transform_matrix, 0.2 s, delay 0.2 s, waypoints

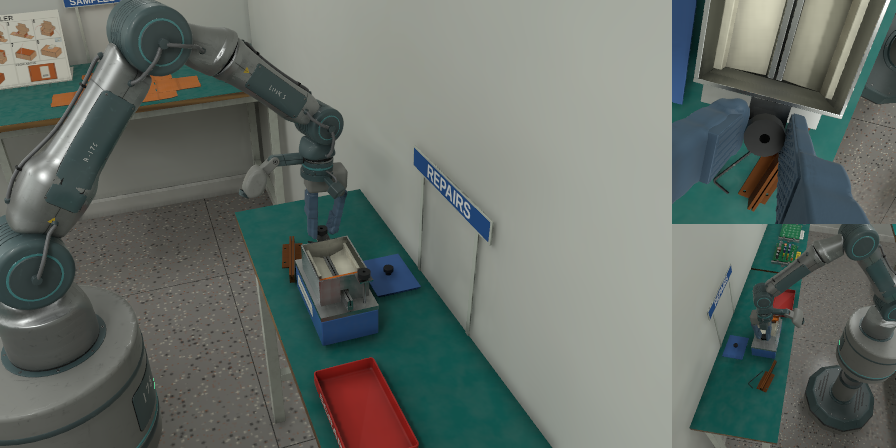R 518 262 156, -8 -2 -100, -98 -17 8, 25. Base. Camera 438 -901 898, 9 84 -53, 99 -13 -3
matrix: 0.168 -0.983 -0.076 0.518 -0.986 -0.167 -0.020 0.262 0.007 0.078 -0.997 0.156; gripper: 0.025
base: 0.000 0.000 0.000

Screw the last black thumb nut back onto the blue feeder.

matrix: -0.608 -0.791 -0.070 0.521 -0.794 0.607 0.036 0.271 0.014 0.078 -0.997 0.156; gripper: 0.019
